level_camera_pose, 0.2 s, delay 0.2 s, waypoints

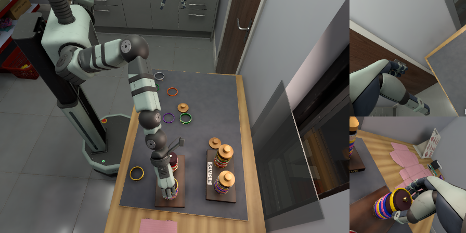R -12 755 213, 5 100 -1, 22 -2 -97, 54, tips 12 7 104, 17 73 105, 3 73 105, -10 69 102. L -4 461 885, 0 100 0, -99 0 -17, 81, tips 13 10 103, 18 -89 104, 3 -89 105, -11 -90 102. Base. Camera 893, 1 83 56, 100 -1 0
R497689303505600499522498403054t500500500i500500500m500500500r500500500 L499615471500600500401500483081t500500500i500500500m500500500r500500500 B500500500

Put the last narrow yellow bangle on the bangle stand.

R497694303505600499522498403039t501512499i500493500m500496499
